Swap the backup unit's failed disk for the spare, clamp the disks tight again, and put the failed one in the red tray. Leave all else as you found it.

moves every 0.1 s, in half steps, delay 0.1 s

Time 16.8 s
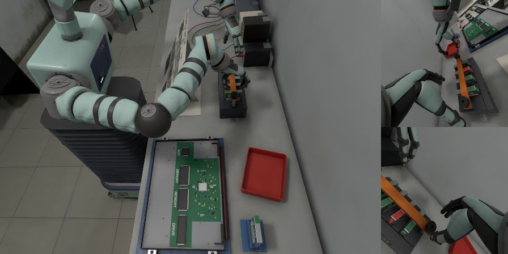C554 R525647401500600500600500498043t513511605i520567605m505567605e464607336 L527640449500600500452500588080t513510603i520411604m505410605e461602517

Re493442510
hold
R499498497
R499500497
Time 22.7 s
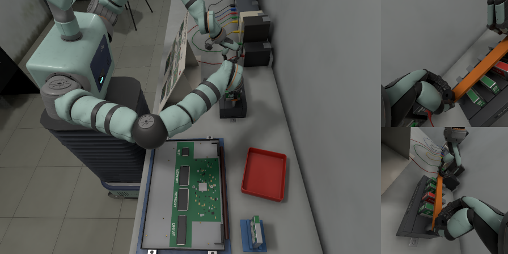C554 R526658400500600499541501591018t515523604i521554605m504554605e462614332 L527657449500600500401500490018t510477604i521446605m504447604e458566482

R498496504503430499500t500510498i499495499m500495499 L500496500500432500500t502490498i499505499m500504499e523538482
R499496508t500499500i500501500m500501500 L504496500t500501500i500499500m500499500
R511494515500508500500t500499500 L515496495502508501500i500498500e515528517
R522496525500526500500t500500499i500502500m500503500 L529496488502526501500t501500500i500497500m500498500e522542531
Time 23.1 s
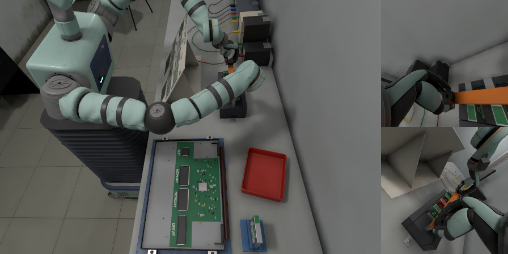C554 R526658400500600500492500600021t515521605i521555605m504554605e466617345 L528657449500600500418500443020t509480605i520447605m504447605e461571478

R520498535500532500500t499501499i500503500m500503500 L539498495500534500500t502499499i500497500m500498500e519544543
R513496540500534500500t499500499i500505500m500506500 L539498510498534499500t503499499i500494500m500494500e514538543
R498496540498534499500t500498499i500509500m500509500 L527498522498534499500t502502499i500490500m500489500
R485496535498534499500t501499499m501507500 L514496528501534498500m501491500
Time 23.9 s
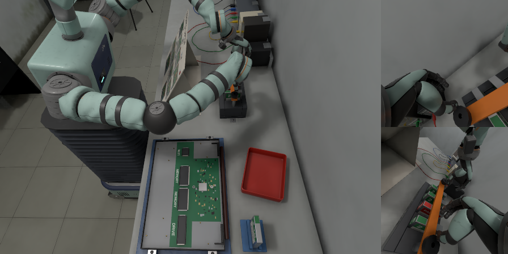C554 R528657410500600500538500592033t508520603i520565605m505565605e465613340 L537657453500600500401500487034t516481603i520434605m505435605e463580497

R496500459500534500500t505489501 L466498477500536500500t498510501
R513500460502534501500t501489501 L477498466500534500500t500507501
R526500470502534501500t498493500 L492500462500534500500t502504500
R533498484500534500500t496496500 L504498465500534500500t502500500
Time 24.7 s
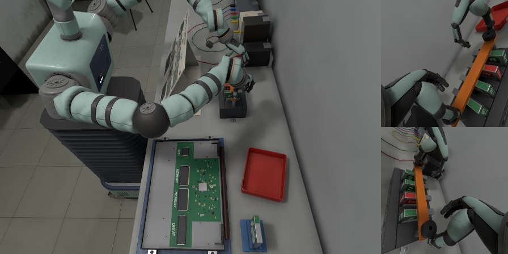C554 R534657402499600500579501561050t512503604i520566605m506566605e463607336 L533657442500600500407500538048t515495604i520434605m505435605e464585502

R491496527500532500500t504511501 L515498521498534499500t496491500
R477496523500534500500t509510501 L500498530498534499500t494495500
R467498512500534500500t514506501 L482498532498534499500t494499500
R461498499500534500500t517498502 L468496523498534499500t496502500
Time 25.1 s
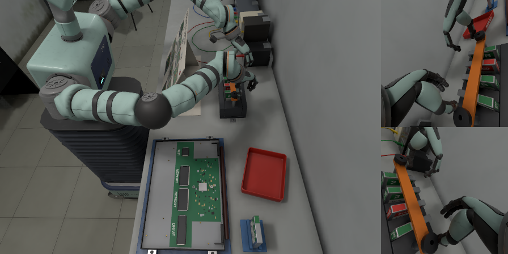C554 R535657404500600500592500539034t501519603i520566605m506566605e464602340 L537657444500600500420500560035t514482604i520434605m505435605e464593507

R465500481500534500500t513489502 L459496509500534500500t498505500e492518523
R475500466500534500500t506485502 L458496495500534500500t501507501
R478498469500534500500t500487501 L467496497500532500500t503507501
R478498484498532499500t497490500 L480496507500530500500t505505501
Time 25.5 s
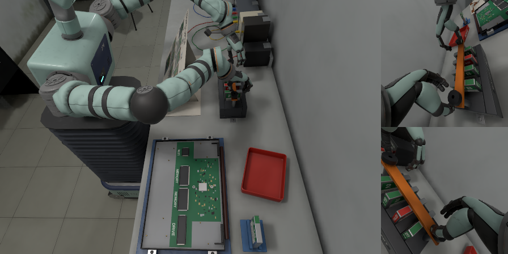C554 R529657402500600501599500514035t522518604i520566605m506566605e463598338 L530657448501600499439501579037t507484604i520434605m505435605e462597514

R484498496500520500500t494496500 L490498509500520500500t504502500
R493498501499508502500t494501500 Lt502500500
Rt495503500
Rt497503500
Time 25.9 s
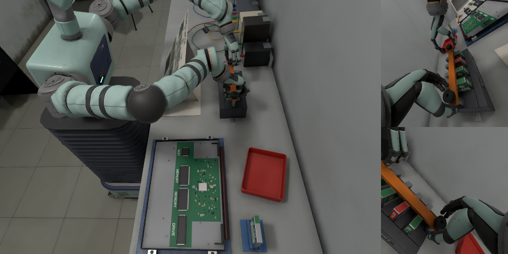C554 R526657400500600500600500498043t516510605i520566605m506566605e463595339 L527657449501600499451501587041t512488605i520434605m505435605e461600516

hold
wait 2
R498498499
hold
hold
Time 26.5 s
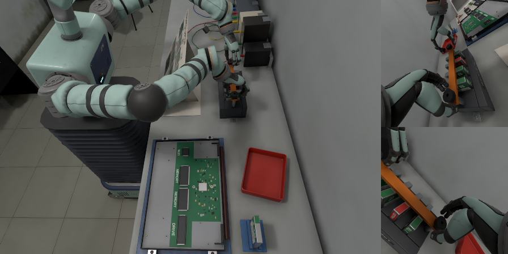C554 R526657400500600500600500498040t513513605i520566605m506566605e463595339 L527657449501600499451501587040t512487605i520434605m505435605e461600516

hold
R496498500
hold
R498498499
hold
R503498499 L500496496
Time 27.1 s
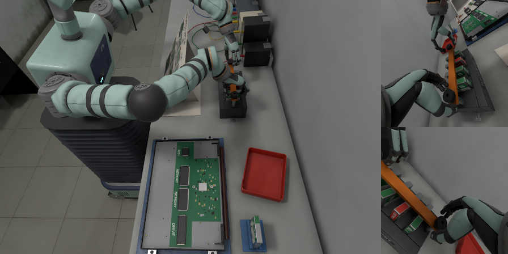C554 R526658400500600500600500498040t513513605i520566605m506566605e463595339 L527657449501600499451501587040t512487605i520434605m505435605e461600516

R512498498 L504496486
R518496493 L503498477502500501500
R517496481 L492498473
R519498476 L490496467
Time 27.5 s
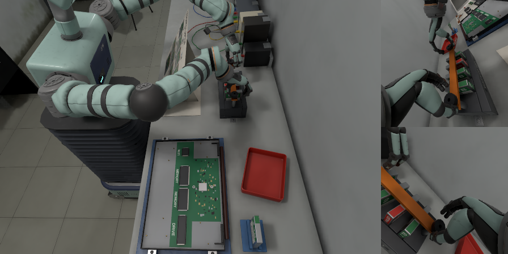C554 R529657400500600500600500498044t514509605i520566605m506566605e463596340 L528657446500600500451500587043t512490605i520434605m505435605e463600514

R527498481t498506499 L502496464t501495500
R533498494t498509499 L518496468t501492500
R532498511t501513499 L530496480t499489499
R521498528t504513500 L534498501t496489499
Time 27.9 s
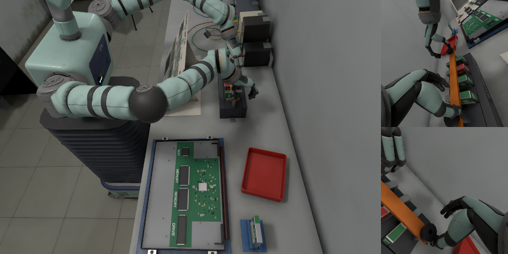C554 R535657397500600500600500498046t507507604i520566605m506566605e464598340 L529657439500600500451500587044t518492605i520434605m505435605e465600509

R501498538t507511500e508498532 L527500524t493493499
R481496535t508505500 L510498537t493498499
R466496525t508499501 L491494537t496501500
R460496507t506494501 L473494528t498504501e486494527
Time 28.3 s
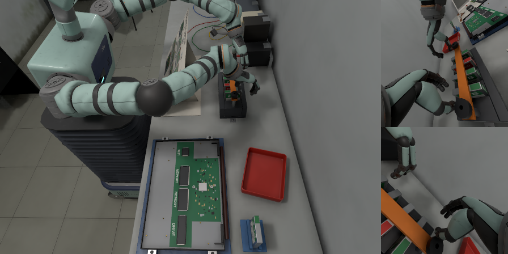C554 R535658403500600500600500499029t512524603i520566605m506566605e465598345 L534657444500600500451500587033t511480603i520434605m505435605e466603507

R462496486t503491502 L465496511t501506501e489492521
R475496472t500490501 L465494491t503506501e493492512
R493498465t496490501 L472496475t506505501e498494499
R509498465t493492501 L484498465t508502501e507498483
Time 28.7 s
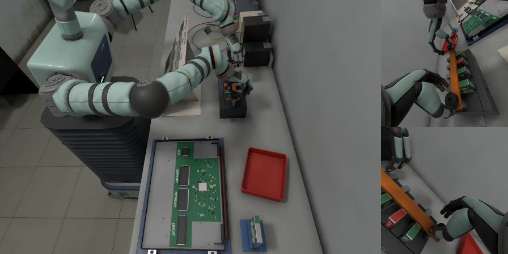C554 R529657401500600500600500498037t522516604i520566605m506566605e464596341 L528657447501600500451500587041t507489604i520434605m505435605e463600513

R523498471 L504496460t508498500e515504469
R532500485t490503500 L520498467t506494500e517512466
R533500503t491510500 L532498481t502491500e517516466
R526500520t495515500 L534498501t498491500e513516475
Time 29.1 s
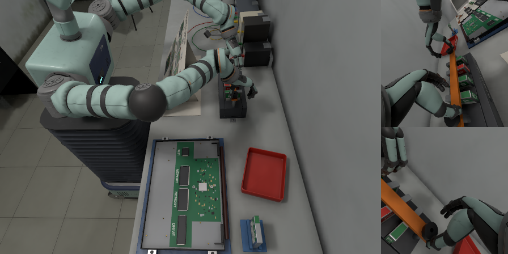C554 R534657397500600500600500498053t510500604i520566605m506566605e464597340 L529657440500600500451500587045t519493605i520434605m505435605e465600509

R510498533t502517500 L527500522t494493499
R491496537t507514500 L511500535t492497499
R473496532t511508500 L492498540t491501500
R462498519t511500501 L475498533t492507501
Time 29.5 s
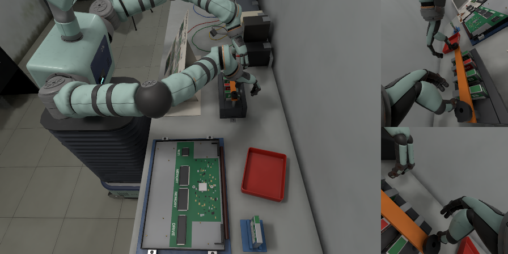C554 R536657401500600500600500499031t504522603i520566605m506566605e465598345 L534657443500600500451500587030t516477603i520434605m505435605e466602507

R459498500t510492502 L464498519t496512502
R466498483t506485503 L461496499t500513502
R481500468t500482503 L469494476t504510501
R499500461t497483502 L473496467t506506501
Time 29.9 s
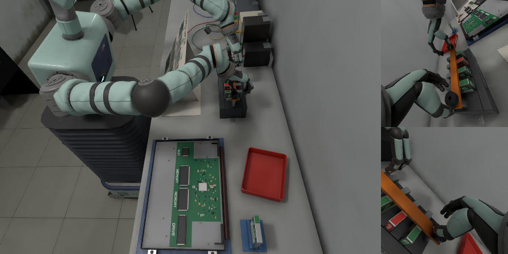C554 R530657402500600500600500498031t521522603i520566605m506566605e464596342 L528657447500600500451500587041t506488604i520434605m505435605e463600514

R519500465t493487501 L472498475t506501500
R524500469t492494500 L485498500t505498500
R516500468t491503500 L512498533t502496500
R497498477t491509500 L523498542t500496500e497510507
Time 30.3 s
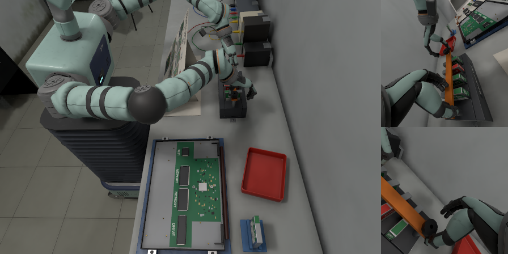C554 R532657395500600500600500498051t517502604i520566605m506566605e463597339 L524657444500600500451500587044t513491605i520434605m505435605e462599514

R468496499t495508500 L513498525
R456494521t499507500
R469496537
R484498537
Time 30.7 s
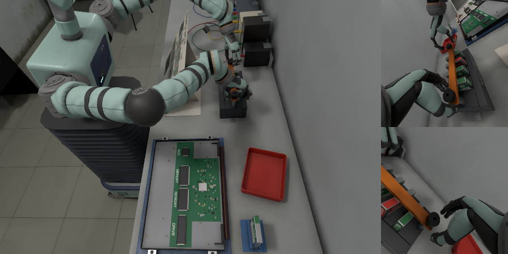C554 R527657396500600500600500498042t512511604i520566605m506566605e462595336 L527657449500600500451500587040t513488605i520434605m505435605e461600516

R494498519
hold
hold
R496496498
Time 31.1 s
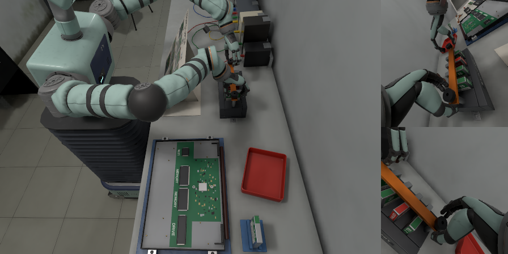C554 R526657400500600500600500498041t512512604i520566605m506566605e463595339 L527657449500600500451500587040t513488605i520434605m505435605e461600516

hold
hold
hold
R509498499 L502496490
R519496497 L504496480
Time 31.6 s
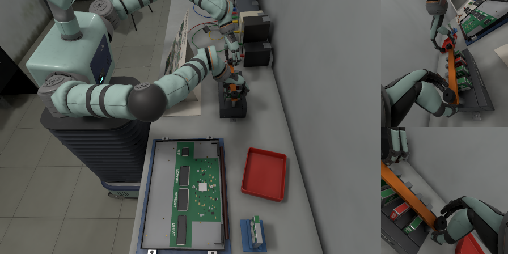C554 R526657400500600500600500498041t512512604i520566605m506566605e463595339 L527657449500600500451500587040t513488605i520434605m505435605e461600516

R517496485 L498498473
R516498477 L489498469
R525498478t499505500 L496496464t501496500
R531498487t499509500 L511496463t502493500
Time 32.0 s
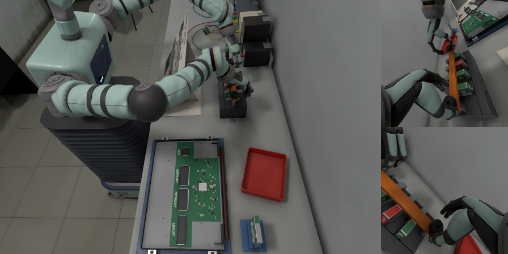C554 R530657398500600500600500498047t513506604i520566605m506566605e463597339 L527657445500600500451500587045t511492605i520434605m505435605e463600513

R531498504t501512500e510506528 L525496476t501490500
R530498517t504513500 L535496493t498489499
R531498515t507512500 L531498515t494491499
R524498504t507507500 L519500532t493496499
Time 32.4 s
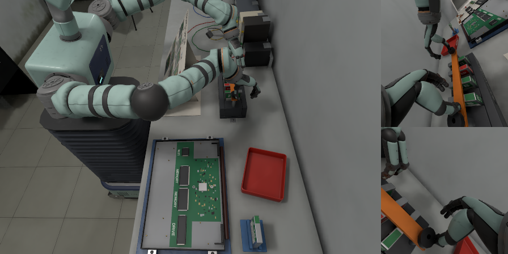C554 R536657397500600500600500498041t508513604i520566605m506566605e465598343 L531656439500600500451499587038t518486605i520434605m505435605e466601506

R495496481t502500500 L500496537t495500500
R463494465t500496500 L480496533t496504500
R442494473t499495500 L467494516t498505501
R436494497t499496500 L463494506t501507501e490488519
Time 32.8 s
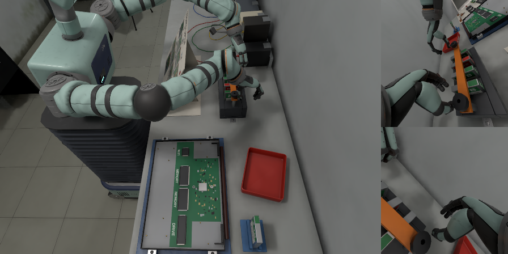C554 R537657395500600500600500498036t514517604i520566605m506566605e464598340 L533657446500600500451500587032t510480603i520434605m505435605e465602510

R452496525 L471496507t505507501
R471498544 L479496513t508504501
R484498532 L491498511t506502501
Lt502500500
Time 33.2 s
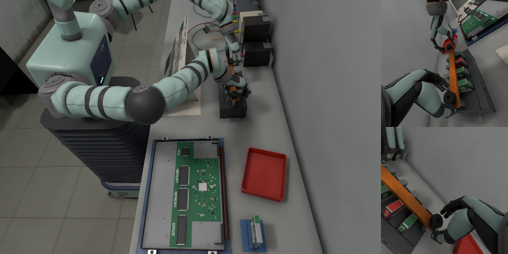C554 R527657399500600500600500498040t513513604i520566605m506566605e463595338 L527656449501600500451500587040t511488604i520434605m505435605e462600516

hold
hold
Lt500499500
L496496500
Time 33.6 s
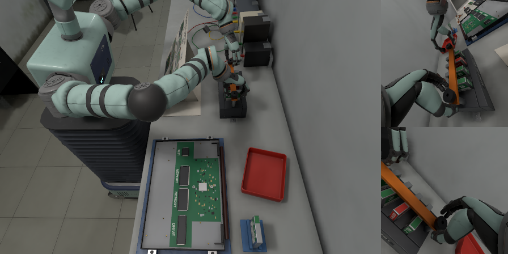C554 R526657400500600500600500498040t513513604i520566605m506566605e463595339 L527657449500600500451500587040t513488604i520434605m505435605e461600516

hold
hold
L502496490
L505496478
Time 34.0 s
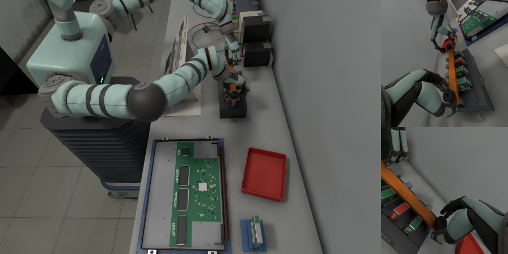C554 R526657400500600500600500498040t513513604i520566605m506566605e463595339 L527657449500600500451500587040t513487604i520434605m505435605e461600516

L497498471
L490498467
L499496462t501495500
L512496462t502492500
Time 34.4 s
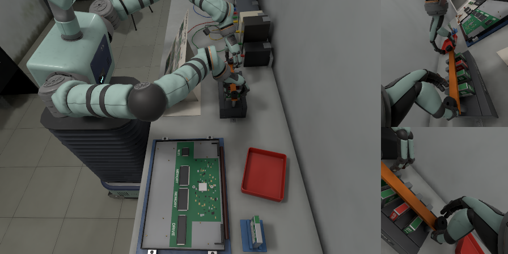C554 R526657400500600500600500498040t513513604i520566605m506566605e463595339 L527657444500600500451500587046t511494605i520434605m505435605e463600513

L510496461t499488500
L497496471t496487499
L475498507t497494499
L460496544t499501500e475488548
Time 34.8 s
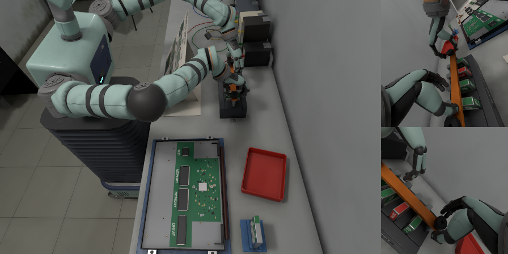C554 R526657400500600500600500498040t513513604i520566605m506566605e463595339 L528657437500600501451499587038t514485605i520434605m505435605e466600507

R494494504 L483494560e478496541
L514496558
L518498534t500502500
hold
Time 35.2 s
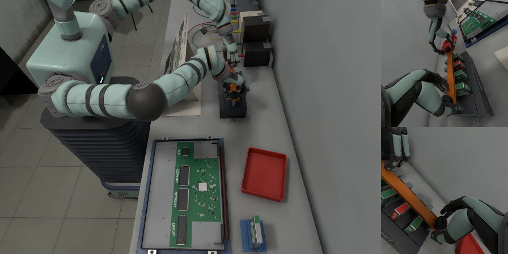C554 R526657401500600500600500498040t513513604i520566605m506566605e463595339 L526656448501600500451500587039t512486604i520434605m505435605e461599516

hold
hold
L496496500
hold
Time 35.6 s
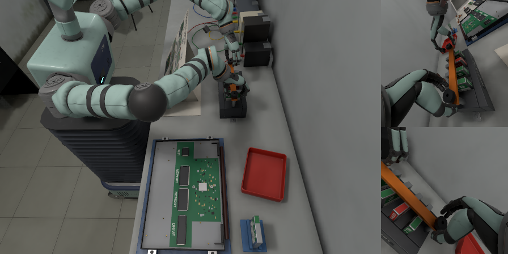C554 R526657400500600500600500498040t513513604i520566605m506566605e463595339 L527657449500600500451500587040t512487604i520434605m505435605e461600516

hold
hold
R498496499500512500500t500503500i500497500m500498500 L498496499500510500500t500497500i500503500m500502500
R498496499500528500500i500499500m500499500 L496496498500518500500i499502500m500501500
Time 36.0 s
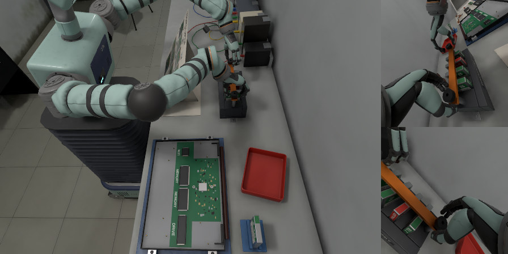C554 R526657400500600500600500497040t513513604i520566605m506566605e463595339 L527657449500600500452500588040t512487604i520434605m505435605e461600516

R498498499500542500500t500507500i500497500m500497500 L496498498500514500500t501493500i499504500m500503500
R498498499500550500500t500499500i501500500m500499500e509482551 Lt501500500i500501500m500500501
R496496500498552499500t500503500i500497500m500498500 Lt500496500i500503500m500502500
R496494498498550499500t500499500i500498500 Lt500501500i500501500
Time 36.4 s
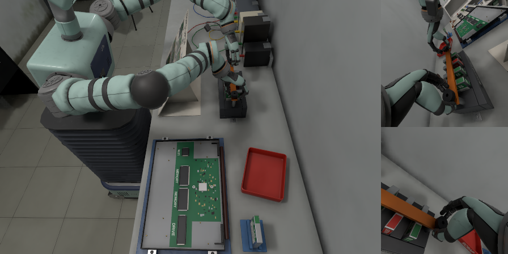C554 R526657400500600500593501464034t513517604i520563605m505563605e464592346 L527657449500600500459500591033t513483604i520437605m505436605e462602515

R498496499500538500500t500503500 Lt500497500i500502500
R498498499500524500500t500507499i500497500m500497500 Li500503500m500502500
R497496497500512500500t500504500i500495500m500496500 Lt500496500i500505500m500504500
R496496498501504498500t500503500i500495500m500496500 Lt500496500i500505500m500504500
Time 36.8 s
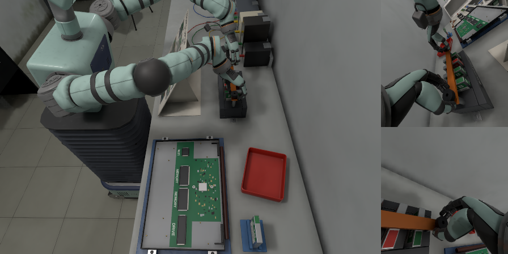C554 R526657400499600500582501442028t513520604i520560605m505561605e465590355 L527657449500600500459500591029t513481604i520440605m505439605e462602515

Rt500498500i500495500m500496500 Lt500496500i500505500m500504500
Rt500498500i500495500m500496500 Lt500501500m500504500
Ri500497500m500496500 Li500501500m500504501
Rt500501500i500499500m500501500 Lm500504500
